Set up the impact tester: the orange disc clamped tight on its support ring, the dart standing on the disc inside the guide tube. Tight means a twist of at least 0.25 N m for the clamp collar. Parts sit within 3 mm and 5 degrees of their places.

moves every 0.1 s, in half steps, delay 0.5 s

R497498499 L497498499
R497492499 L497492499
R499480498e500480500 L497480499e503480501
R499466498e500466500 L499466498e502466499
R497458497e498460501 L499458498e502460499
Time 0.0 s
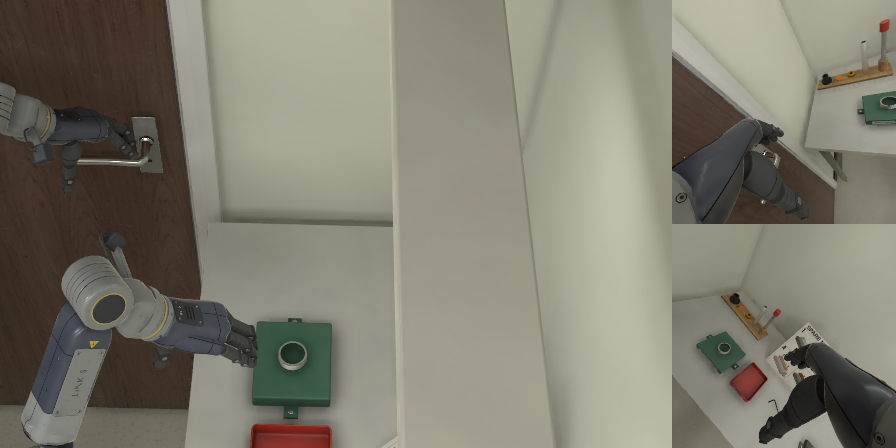C553 R464826442500600500596500528096t515488623i521606624m504606625r487607622l472604602e415837396 L414844536512599498419509441096t515512623i521394624m504394625r487393622l472396602e335840563

R495464498e497464499 L497464497e499464498
R497478499e497478499 L497478497e497476499
L497492499
hold
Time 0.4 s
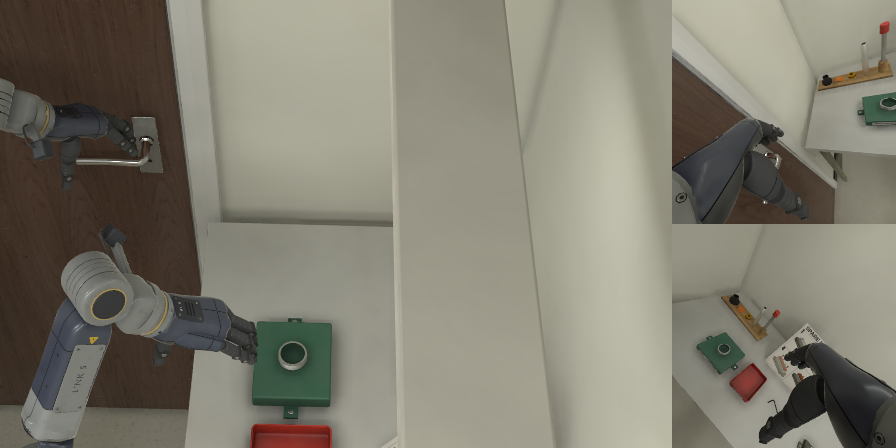C553 R464823442500600500596500528096t515488623i521606624m504606625r487607622l472604602e415835396 L414841537512599498419508441096t515512623i521394624m504394625r487393622l472396602e336838563

hold
hold
hold
Le508516488
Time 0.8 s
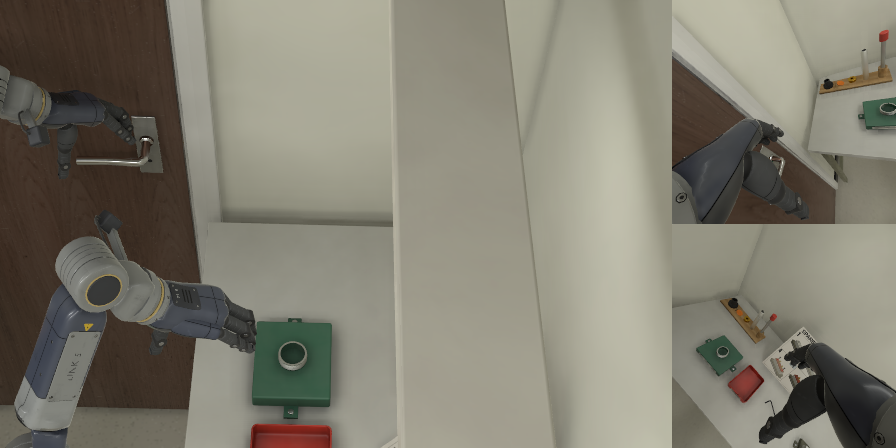C553 R464816442500600500596500528096t515488623i521606624m504606625r487607622l472604602e415828396 L414835536512599498419508441096t515512623i521394624m504394625r487393622l472396602e335831563

Le519542466
Le526556448
Le528556443
Le528550441
Le528542441
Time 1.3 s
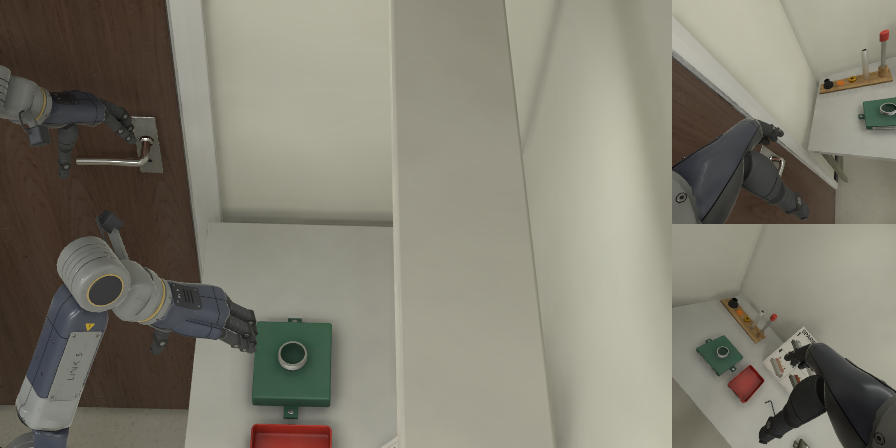C553 R464817442500600500596500528096t515488623i521606624m504606625r487607622l472604602e415828396 L414835537512599498419508441096t515512623i521394624m504394625r487393622l472396602e335831563

Le526536442
Le526532442
Le526528442
Le521520452
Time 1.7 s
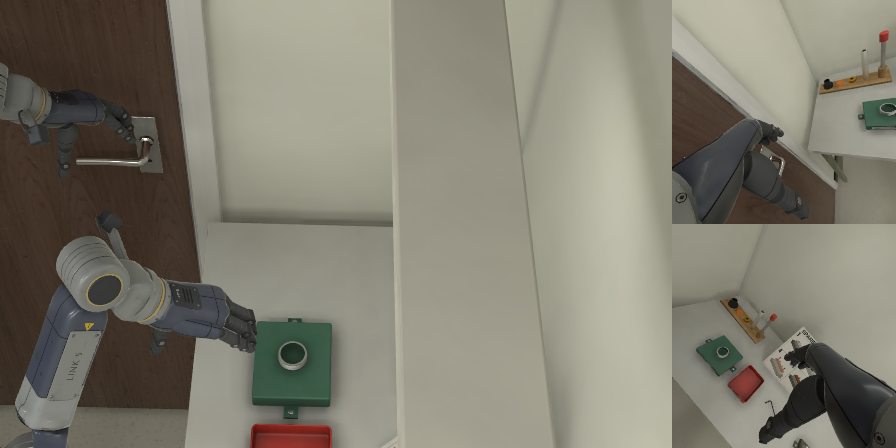C553 R464817442500600500596500528096t515488623i521606624m504606625r487607622l472604602e415828396 L414835537512599498419508442096t515512623i521394624m504394625r487393622l472396602e340841553

hold
hold
hold
hold
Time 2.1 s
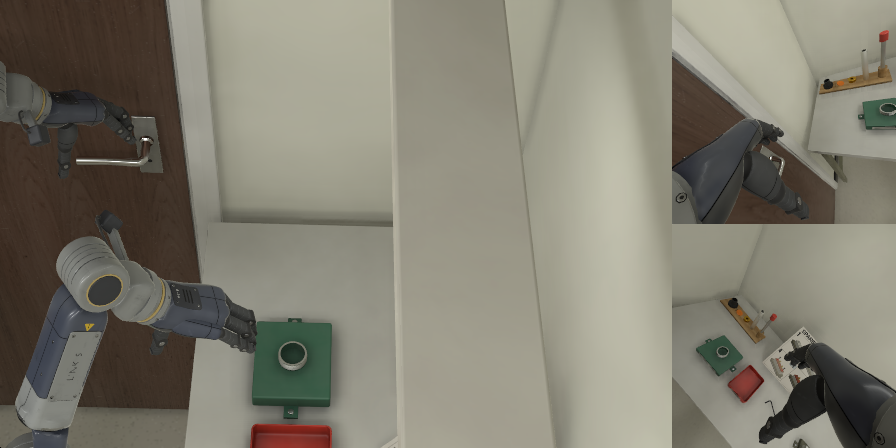C553 R464816442500600500596500528096t515488623i521606624m504606625r487607622l472604602e415828396 L414835537512599498419508442096t515512623i521394624m504394625r487393622l472396602e345850540

B503503494
B507508483
R500500500 B513515470
B518520459
B522525449
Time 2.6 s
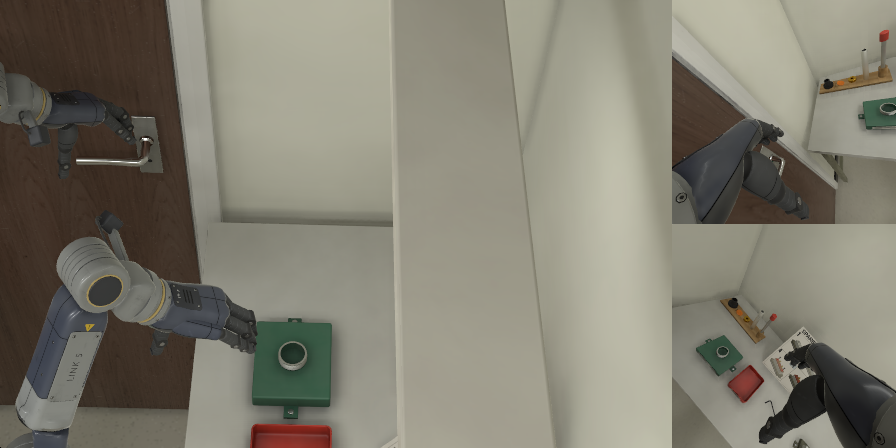C553 R464817442500600500596500528096t515488623i521606624m504606625r487607622l472604602e415828396 L414835536512599498419508441096t515512623i521394624m504394625r487393622l472396602e348852534

B526528440
B530531433
B532533428
B533535425
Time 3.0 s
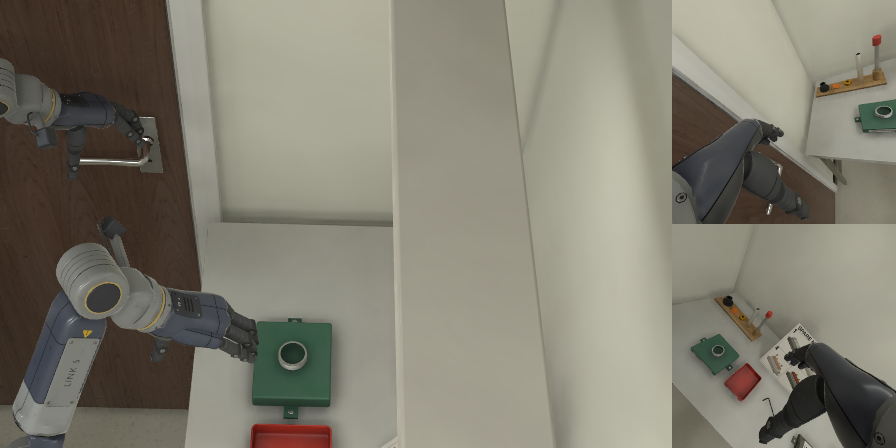C553 R465816438500600500597500523096t515488623i521606624m504606625r487607622l472604602e414828395 L420834535512599498417509446096t515512623i521394624m504394625r487393622l472396602e354852536

B534535424
B534535425
B532533428
B529531434
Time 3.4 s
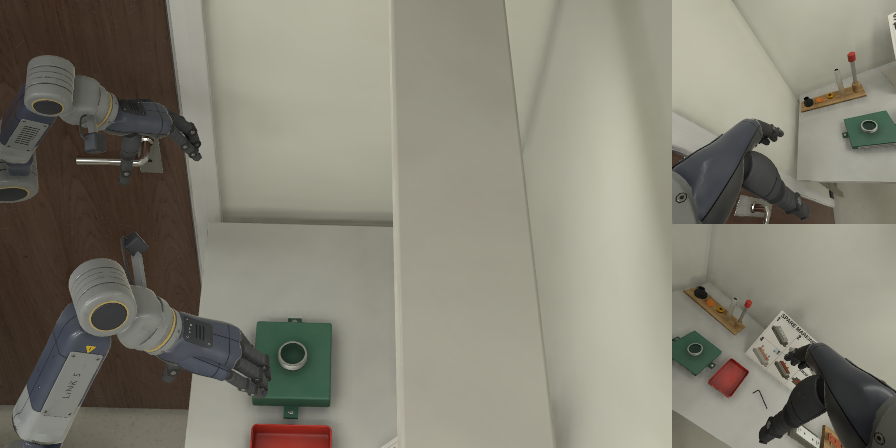C553 R470816427500600500600500506096t515488623i521606624m504606625r487607622l472604602e412828393 L442835530511599495408509461096t515512623i521394624m504394625r487393622l472396602e378852543

B526528441
B522524449
B518519459
B513514470
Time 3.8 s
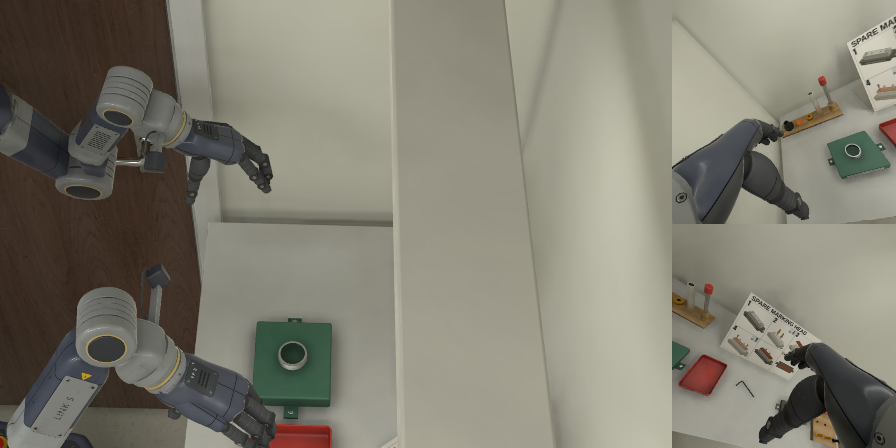C553 R473816411500600500598500482096t515488623i521606624m504606625r487607622l472604602e408828391 L470835517510599493402508483096t515512623i521394624m504394625r487393622l472396602e409852544

B507509482
hold
hold
hold
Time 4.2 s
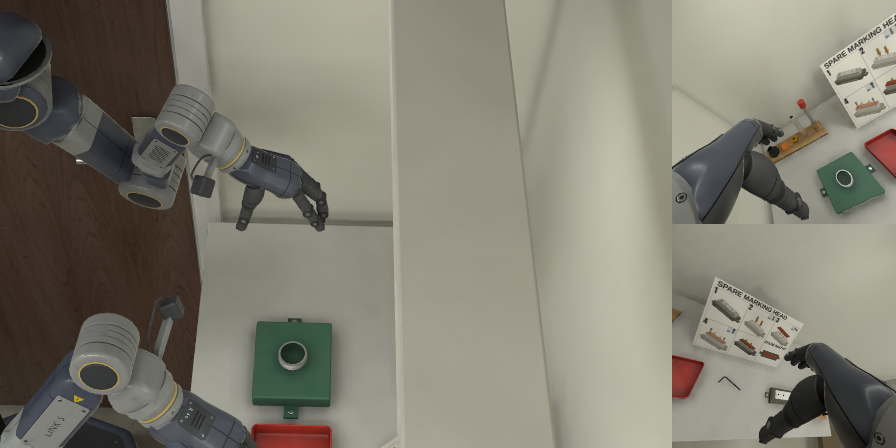C553 R472817397500600500594500465096t515488623i521606624m504606625r487607622l472604602e405828389 L489835503508599491400508502096t515512623i521394624m504394625r487393622l472396602e434852540

hold
hold
hold
hold
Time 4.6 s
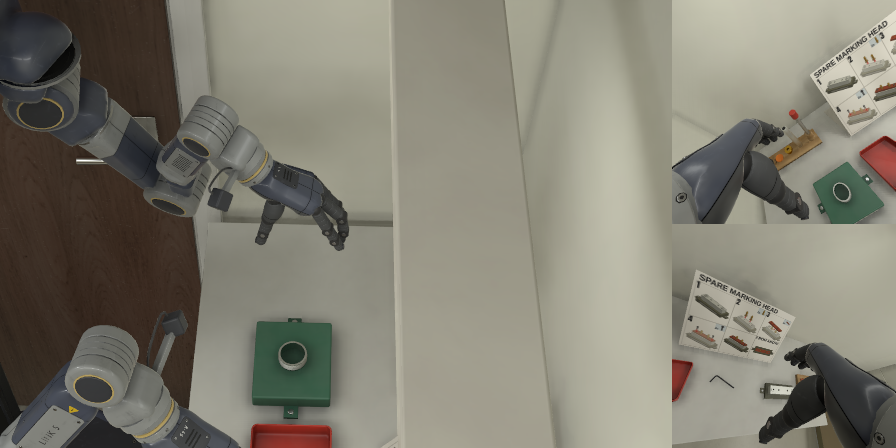C553 R472817393500600500591500459096t515488623i521606624m504606625r487607622l472604602e404828389 L495835497508599491401508508096t515512623i521394624m504394625r487393622l472396602e442852538

hold
hold
hold
hold
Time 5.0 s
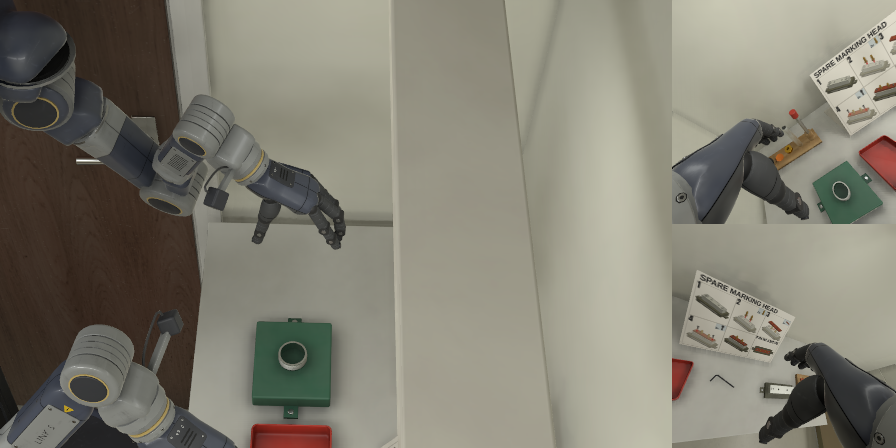C553 R471816393500600500591500459096t515488623i521606624m504606625r487607622l472604602e404828389 L494835497508599491401509508096t515512623i521394624m504394625r487393622l472396602e442852538

Lr500504501
Li501500500m501500500r500524499l501512505
Li502500500m502500500r501557481l505543504
Li502500500r502559455l507562480
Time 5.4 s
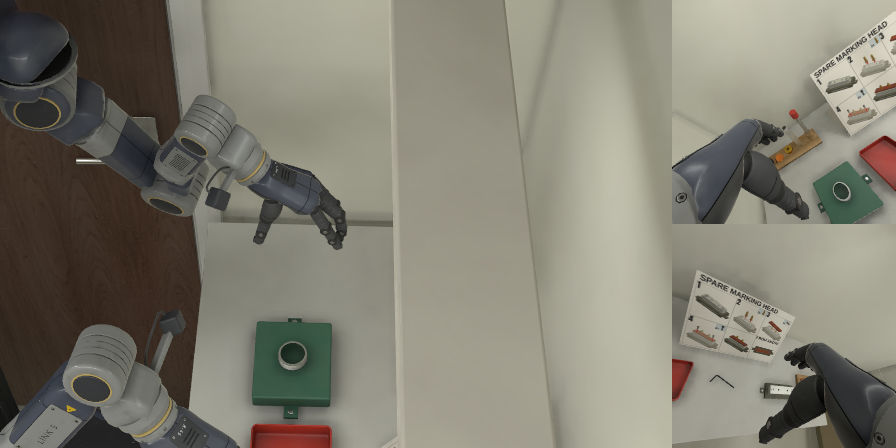C553 R471816393500600500591500459096t515488623i521606624m504606625r487607622l472604602e404828389 L494835497508599491401509508096t515512623i521394624m504394625r487393622l472396602e442852538

Lr502536452l505548456
Lr501510469l502520458
Ll500502477
Ll501500495
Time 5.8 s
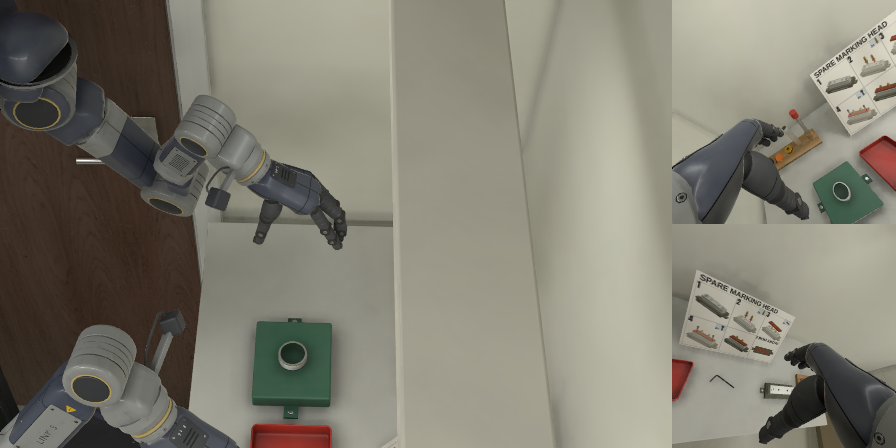C553 R471817393500600500591500459096t515488623i521606624m504606625r487607622l472604602e404828389 L494835497508599491401508508096t515512623i521394624m504394625r487402623l472399604e442852538

L503502503t500495501i500509501m500506500r501499495l501499497
L521510509501498497500t500488501i500515501m500512500
L543518515500498496500t500488501i501513500m500512500
L564528519501496493500t500487500i501511500m500512500
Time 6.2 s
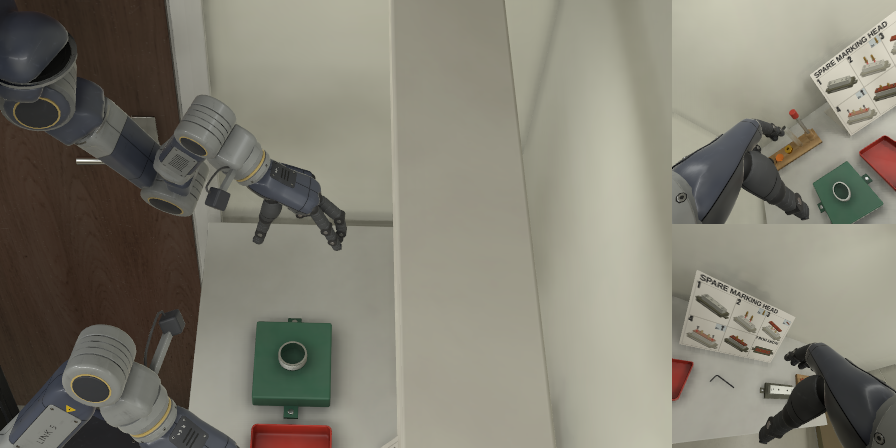C553 R471817393500600500591500459096t515488623i521606624m504606625r487607622l472604602e404828389 L494835497508599491401509508096t515512623i523394624m506394625r489460573l478462568e442852538

L577534525501494493500t500488500i500511500m500512500
L585536528501494491500t500488500i500506500m500512500
L588536529503494490500t500495500i500505500m500505500
L585538528503494490500t500496500m500504500
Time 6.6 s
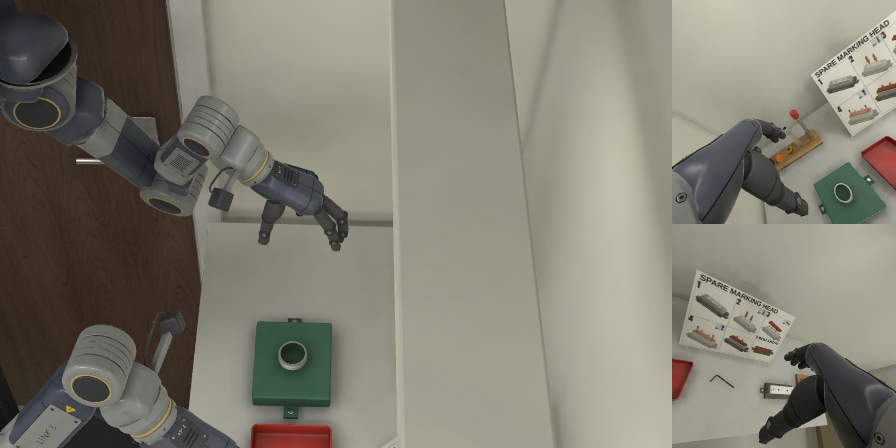C553 R471817393500600500591500459096t515488623i521606624m504606625r487607622l472604602e404828389 L496836498509599491401509507089t515506624i523404626m506400625r490460567l479461560e442853538

L585536528502494488500t500496500i500504500l500500499
L588536529502494488500t500501500i500501500m500501500
L588536529502494488500t500499500
L587536527502494488500t500501500i500499500e523482508
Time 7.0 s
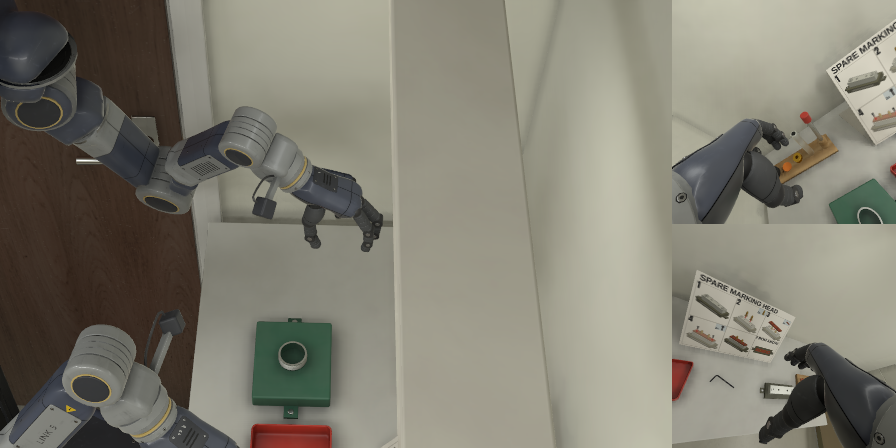C553 R471817393500600500591500459096t515488623i521606624m504606625r487607622l472604602e404828389 L513843503513599492401513504059t515491624i524418625m506416625r491459566l479461560e439854540

L582534525503494490500t500499500l500500501
L567528522501496491500
L547518515501496493500m500501500
L523508508500498496500
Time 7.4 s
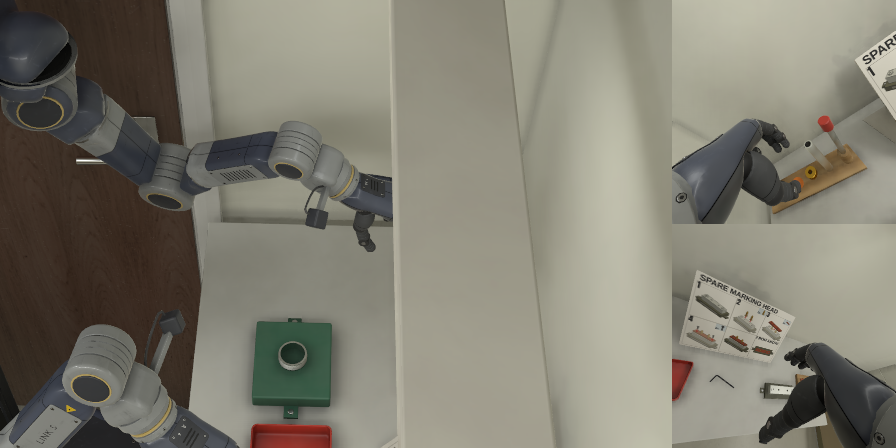C553 R471817393500600500591500459096t515488623i521606624m504606625r487607622l472604602e404828389 L533851509519598495402519500051t515486624i524421625m506419625r491460566l479461559e441853541

L505500502
hold
hold
hold
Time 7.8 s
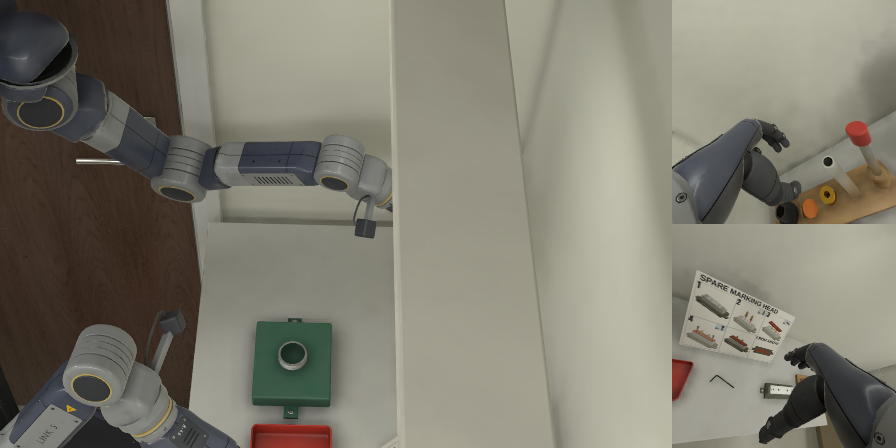C553 R471817393500600500591500459096t515488623i521606624m504606625r487607622l472604602e404828389 L551859514525597497403525497052t515487624i524420625m506419625r491460566l479461560e446849542

hold
L497498499
hold
L495496498
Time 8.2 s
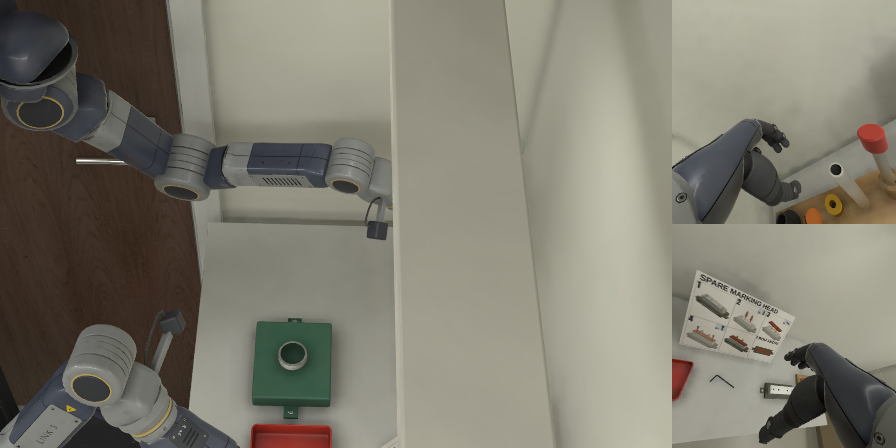C553 R471817393500600500591500459096t515488623i521606624m504606625r487607622l472604602e404828389 L554861515527596497404527496052t515487624i524420625m506420625r491460566l479461560e447848542

hold
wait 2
L499522503500500504500
L499550503502500510500
L502572504502500516500
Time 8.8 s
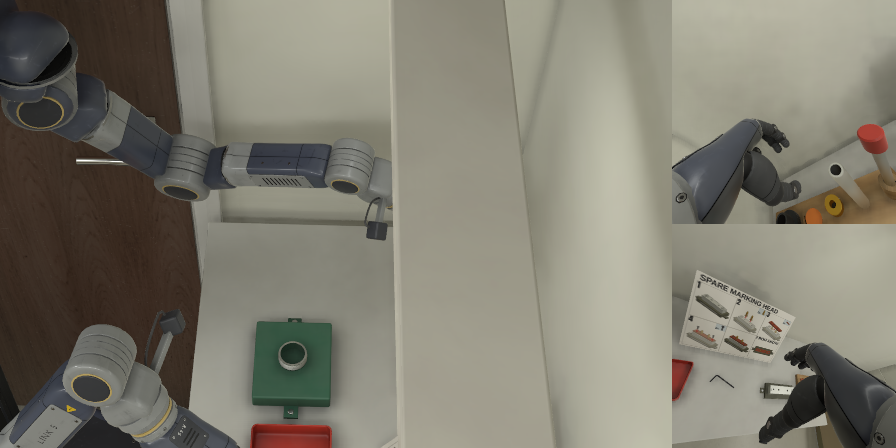C553 R471817393500600500591500459096t515488623i521606624m504606625r487607622l472604602e404828389 L554860515527596497404527496052t515487624i524420625m506420625r491460566l479461560e447848542

L502586504501498519500
L502594504502498521500
L502594504502500521500
L502588504502500516500
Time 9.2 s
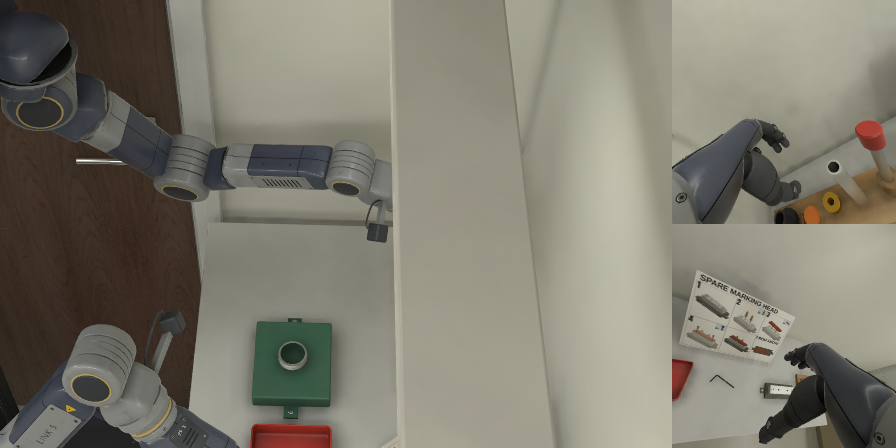C553 R471816393500600500591500459096t515488623i521606624m504606625r487607622l472604602e404828389 L554864515524597497403524496052t515487624i524420625m506420625r491460566l479461560e447848542

L500582504502500514500
L497562503501500508500
L496542502
L496520500500500500500
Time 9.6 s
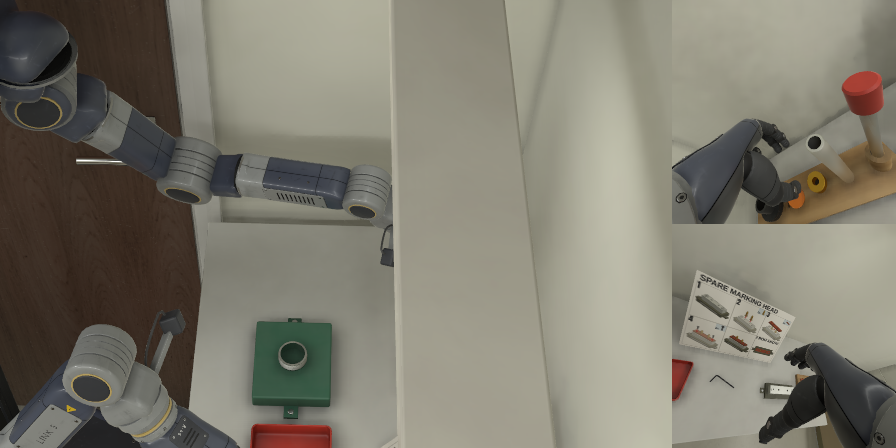C553 R471817393500600500591500459096t515488623i521606624m504606625r487607622l472604602e404828389 L554884516509600499401509496052t515487624i524420625m506420625r491460566l479461560e448847540

hold
L498496501
hold
hold
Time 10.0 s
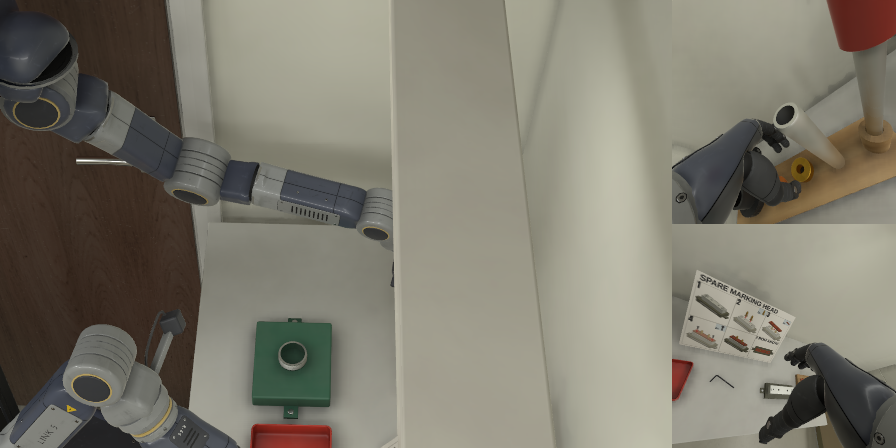C553 R471817393500600500591500459096t515488623i521606624m504606625r487607622l472604602e404828389 L554900517500600500400500496052t515487624i524420625m506420625r491460566l479461560e452845537

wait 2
L497514499
L497532499
L496536500500498500500
L497528499
L497514499500500500500
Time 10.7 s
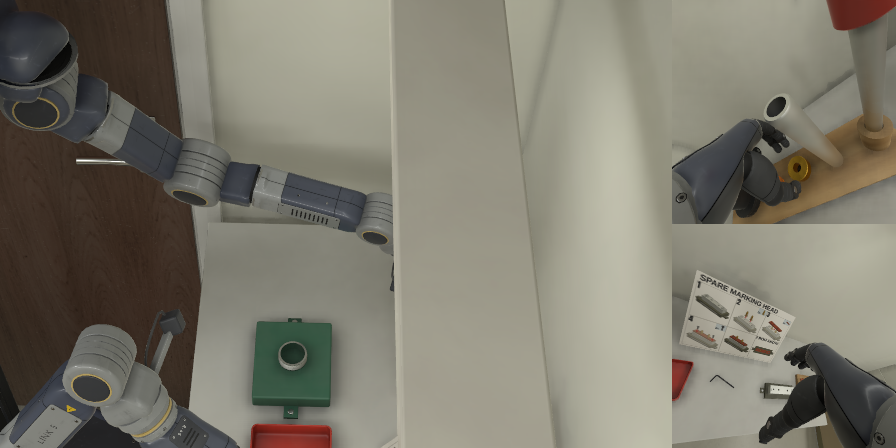C553 R471817393500600500591500459096t515488623i521606624m504606625r487607622l472604602e404828389 L554902517500600500400500496052t515487624i524420625m506420625r491460566l479461560e452845537

hold
L496498502
hold
hold
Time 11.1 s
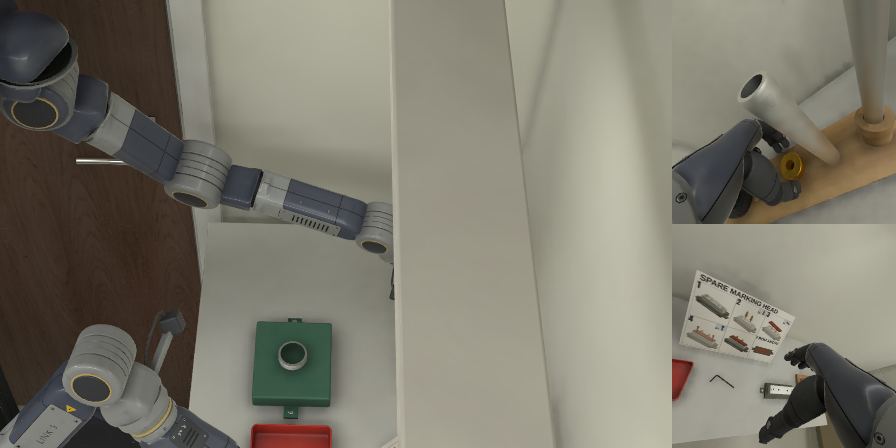C553 R471817393500600500591500459096t515488623i521606624m504606625r487607622l472604602e404828389 L554908517500600500400500495052t515487624i524420625m506420625r491460566l479461560e452844535

hold
Lt500495500i500505500m500505500
hold
Lt500495500i500505500m501505500
Lt500496500i500505500m501505500
Lt500496500i500505500m500505500
Lt500501500i500505500m500505500
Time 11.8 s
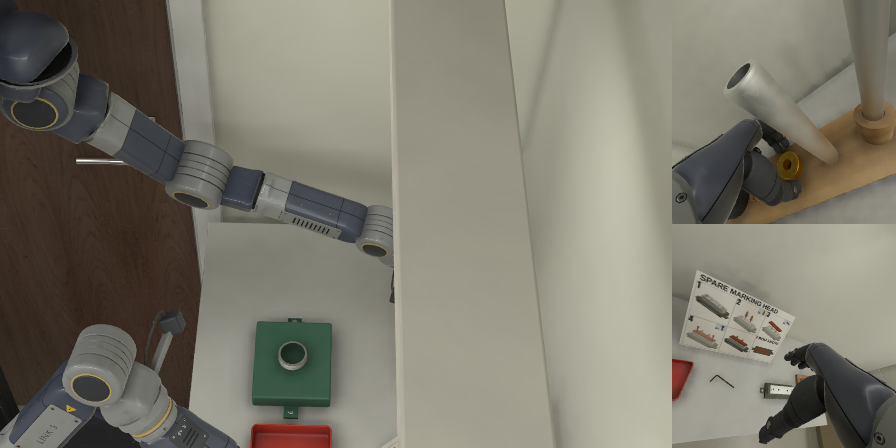C553 R471817393500600500591500459096t515488623i521606624m504606625r487607622l472604602e404828389 L554910517500600500400500495051t515486624i524420625m506420625r491460566l479461560e453844535

Li500505500m500505500
Li500501500m500505500
Li500499500m500506500
Lt500495499i500502499m500501499l500500499
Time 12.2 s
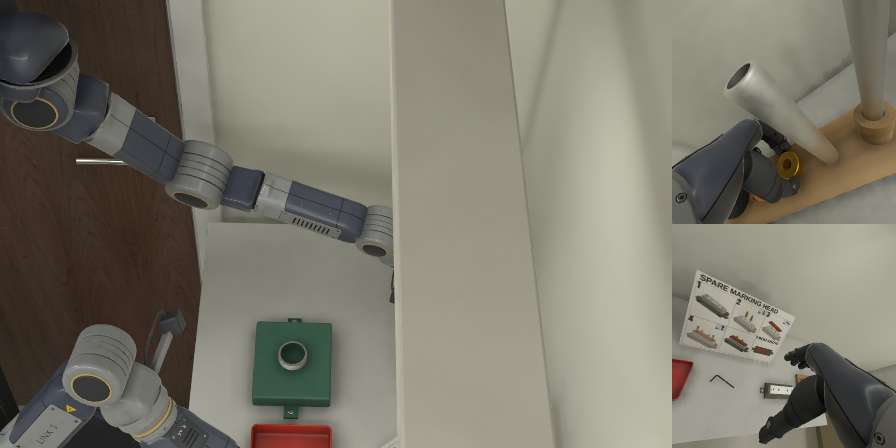C553 R471817393500600500591500459096t515488623i521606624m504606625r487607622l472604602e404828389 L554910517500600500400500495039t515481625i524427625m507427625r491460566l479461560e453844535

Lt500489498i499506499m500503498r500500498l500500498
Lt500487498i499506499r500500497l501500497
L496486500m500505498
L491464499499500498500t501487498i499506499r499500497l501499497
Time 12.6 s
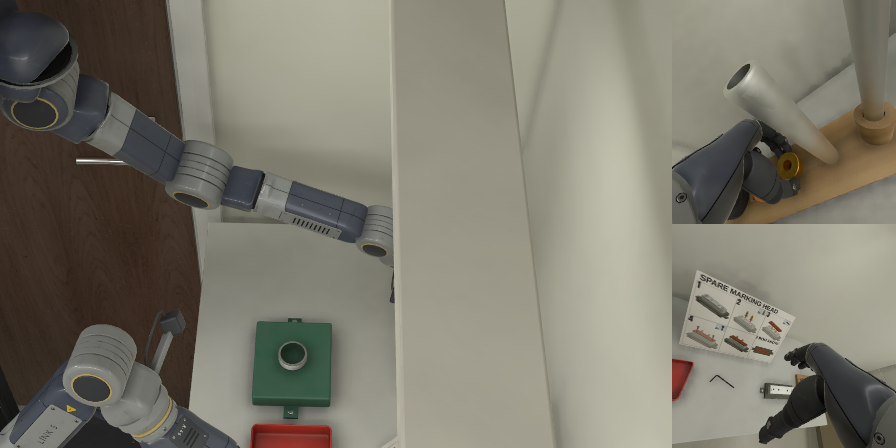C553 R471817393500600500591500459096t515488623i521606624m504606625r487607622l472604602e404828389 L554910517500600500400500495036t515483625i524431626m506433626r491460566l479461560e453844535

L475452493499502492500t501488498m499506498r499500497e470526521
L449452482498504486500l500500498
L427458476497506482500t501486498i499507498r500499497l500500498
L410464470495508478500t502485497i499508498m500507498l500500498
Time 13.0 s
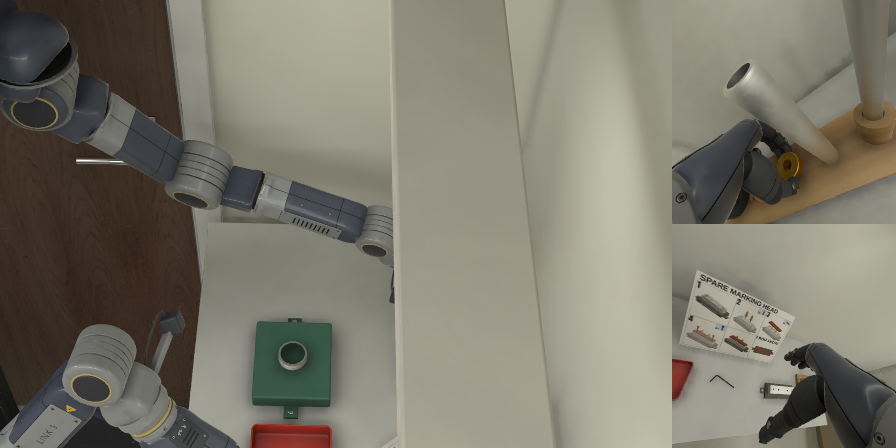C553 R471817393500600500591500459096t515488623i521606624m504606625r487607622l472604602e404828389 L554909516500600500400500495033t515481624i524432625m507433625r491460563l479461558e453844535

L399470466494508474500t502483496i499509497m500508497r500499497l500499498
L396474463495508478500l500499498
L397476460498508484500i499509498r500499498l500499498
L401478459500510496500t501483497
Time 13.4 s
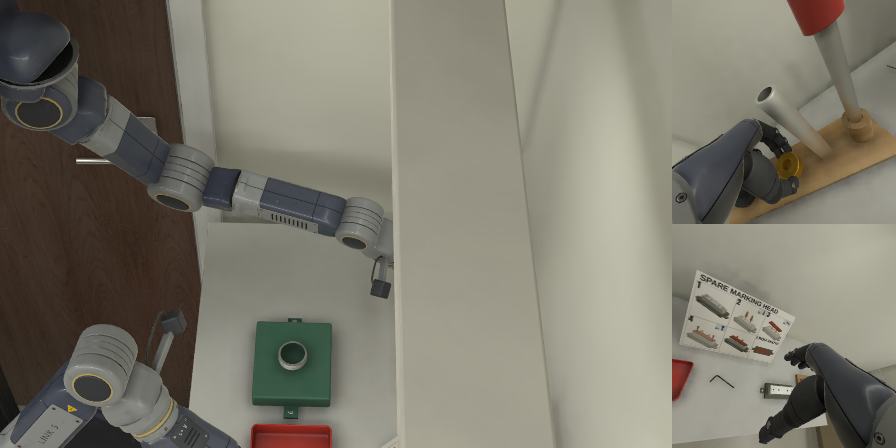C553 R471817393500600500591500459096t515488623i521606624m504606625r487607622l472604602e404828389 L547900514508600499400508497033t515480624i524432626m506433625r490460560l479460555e444851539

L405482457503510507500
L407484454505510517500
L409488451509510527500
L414494453508510531500
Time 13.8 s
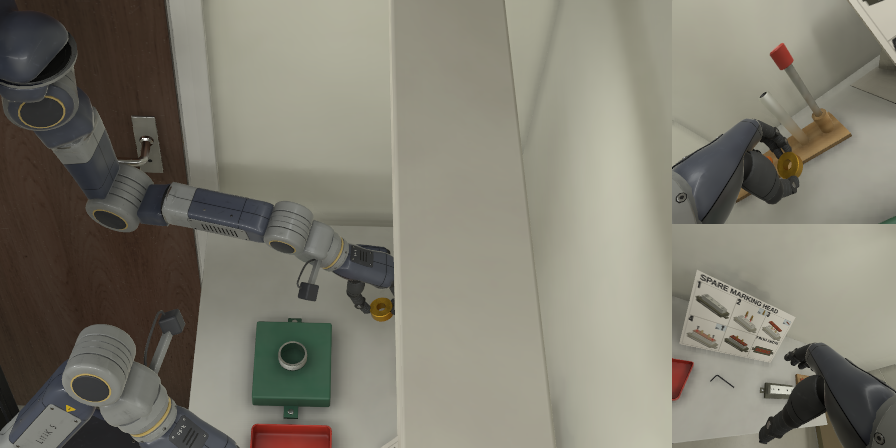C553 R471816393500600500591500459096t515488623i521606624m504606625r487607622l472604602e404828389 L526894507524597495403524502032t515480624i524432625m506433625r490459557l478459552e419863538

L424506458508510529500
L454524473506506519500
L481534491
L496524500
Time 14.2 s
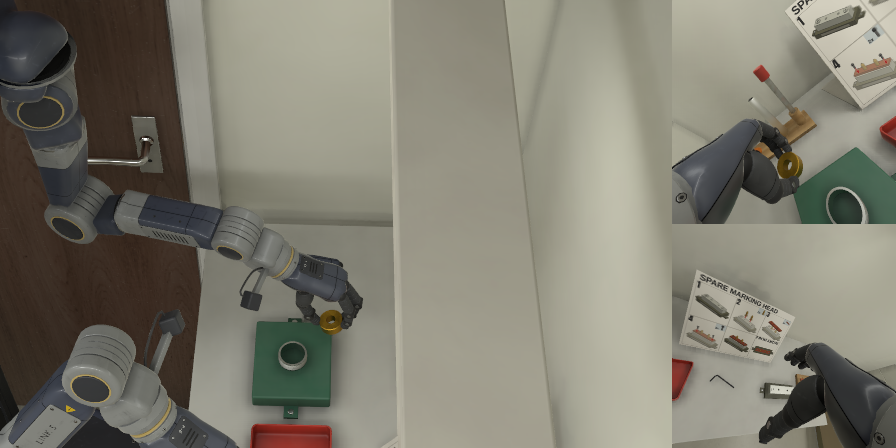C553 R471817393500600500591500459096t515488623i521606624m504606625r487607622l472604602e404828389 L505890497517598495402517510032t515480624i524432625m506433625r490458556l478459551e402866534

hold
hold
L498498501
hold
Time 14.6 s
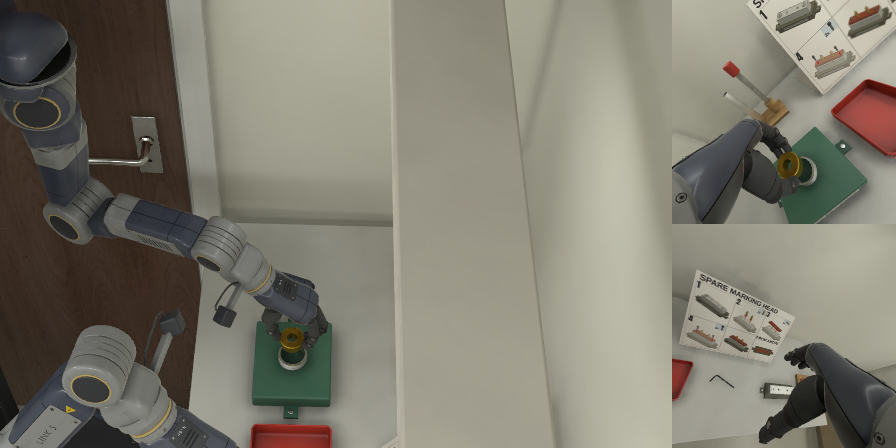C553 R471817393500600500591500459096t515488623i521606624m504606625r487607622l472604602e404828389 L492893490500600500401500515032t515480624i524432625m506433625r490458556l478459551e402866534

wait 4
L499498503
hold
L499498503
hold
Lt500483496m500507498r500499499
hold
L498508501
L500522500
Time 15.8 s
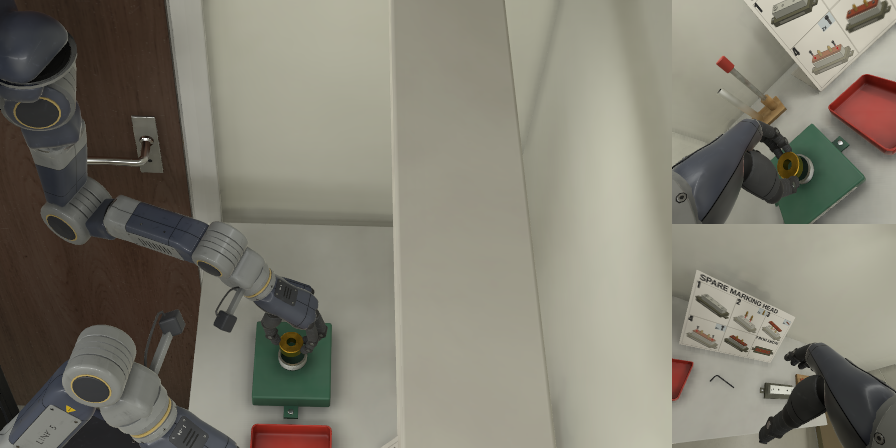C553 R471817393500600500591500459096t515488623i521606624m504606625r487607622l472604602e404828389 L492895490500600500401500515032t515480624i524432625m506433625r490458556l478459551e401866533

L501528502
L500524500
L498516501
hold
hold
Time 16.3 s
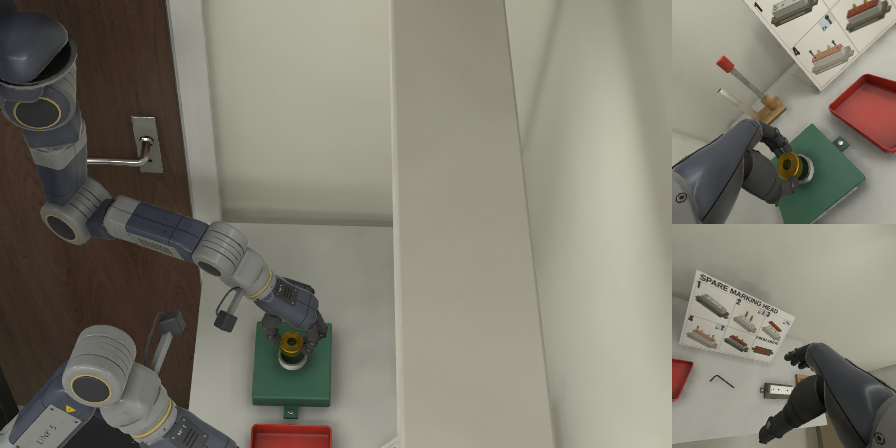C553 R471817393500600500591500459096t515488623i521606624m504606625r487607622l472604602e404828389 L492896490500600500401500515032t514480624i524432625m506433625r490457556l478459551e401866533

hold
hold
hold
hold
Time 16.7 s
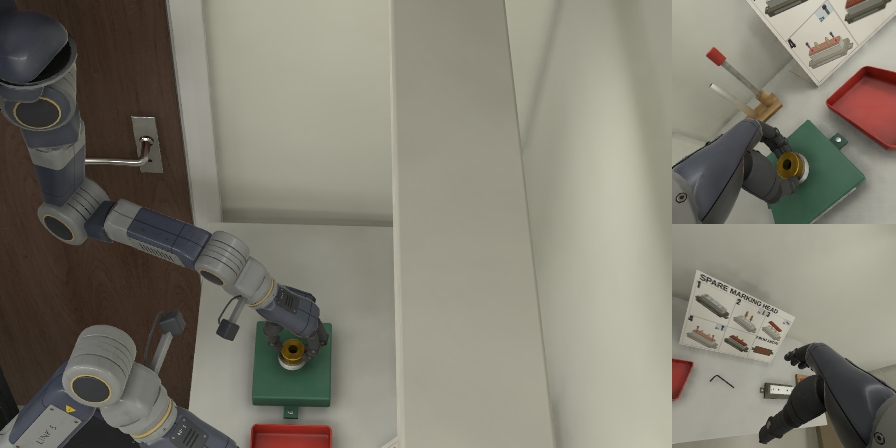C553 R471817393500600500591500459096t515488623i521606624m504606625r487607622l472604602e404828389 L493902490500600500401500515032t514480624i524432625m506433625r490457556l478459551e400866533

Lt501488498i499507498m500505498
Lt500497500i500502500m500502500
Lt500501500i500499500m500499500
Lt500502500i500497500m500498500
Lt500503500i500496500m500496500
Lt500504500i500495500m500494501r500500501
Lt501506500i500490500m500486500r500501502l501502503
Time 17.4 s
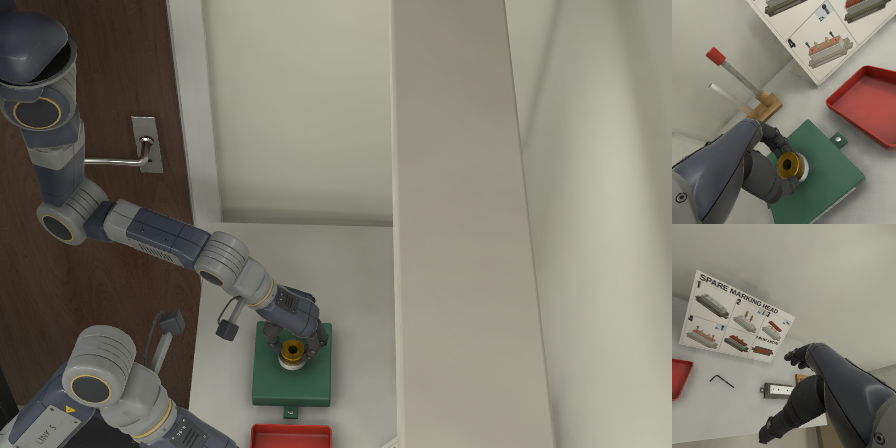C553 R471817393500600500591500459096t515488623i521606624m504606625r487607622l472604602e404828389 L493902490500600500401500515032t514480624i524432625m506433625r490457556l478459551e400866533

Lt501503500r500502506l501502506
Lm500494500r500501504
Ll500500502
L498496501m500501500r500502503l500500502
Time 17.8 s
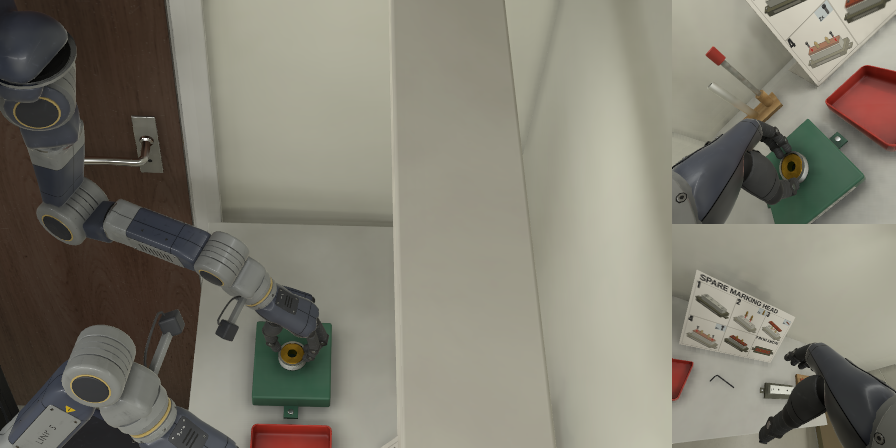C553 R471817393500600500591500459096t515488623i521606624m504606625r487607622l472604602e404828389 L492902490500600500401500515037t514483624i524429626m506431625r490457556l478459551e400866533

L498482501r500502504
L498468501
L498464501l500500502
L498470501r500499501
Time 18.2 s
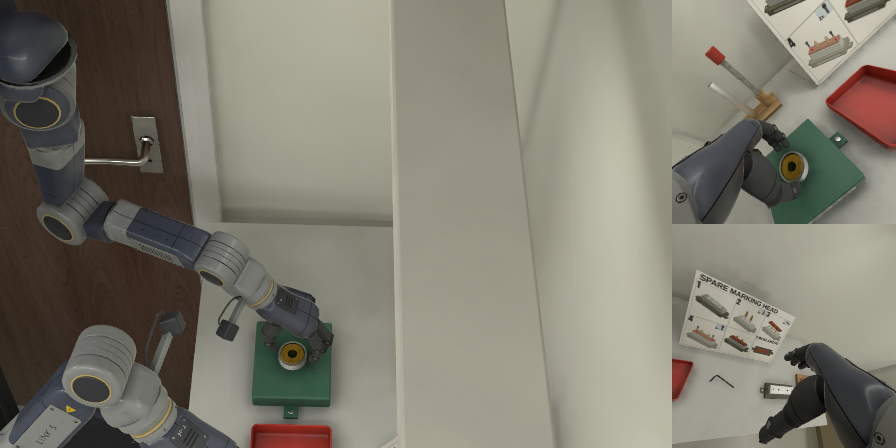C553 R471817393500600500591500459096t515488623i521606624m504606625r487607622l472604602e404828389 L493902490500600500401500515053t515487624i524420626m506418625r490459561l479461556e400866533

L499482503r500499501
hold
hold
L498500501
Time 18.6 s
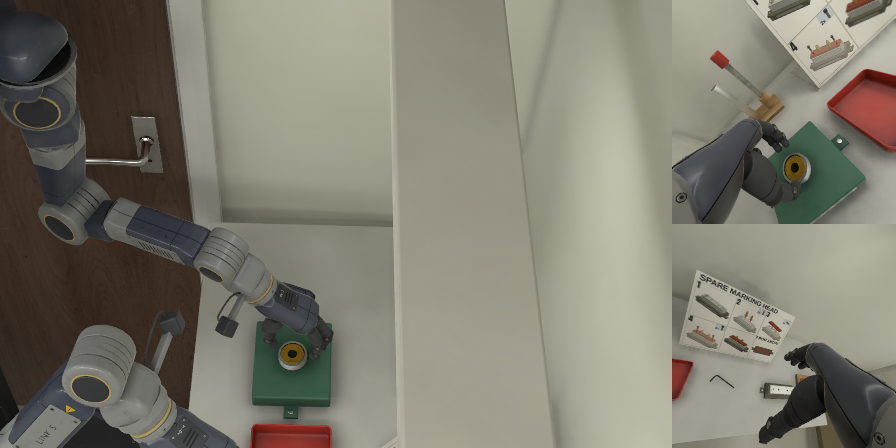C553 R471817393500600500591500459096t515488623i521606624m504606625r487607622l472604602e404828389 L493898490500600500401500515053t515487624i524420626m506419625r490461564l479461558e401866533

Li499498500m500502500
Lt500506501i498492501m499513495
Lt500515501i495483501m499526480
Lt500521499i494481499m500531462
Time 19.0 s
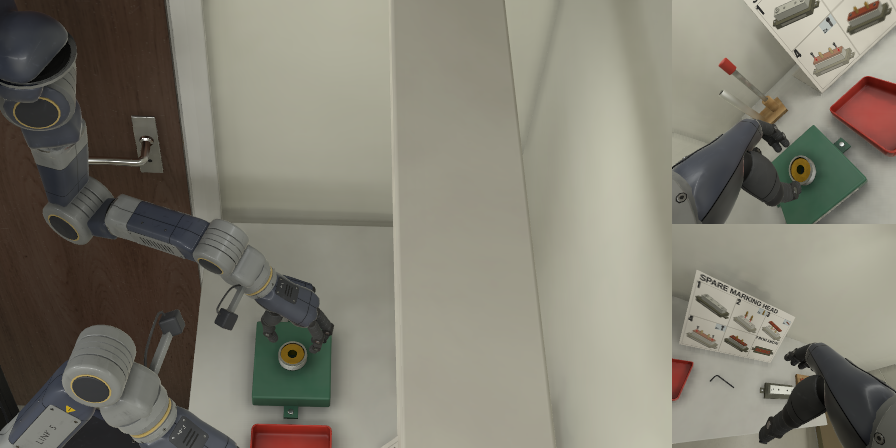C553 R471817393500600500591500459096t515488623i521606624m504606625r487607622l472604602e404828389 L493894490500600500401500515053t515487624i524420626m506419625r490460566l478461560e402866533

Lt500518498i493485497m501522461
Lm501509473
hold
Lm500501494
Li500498499
hold
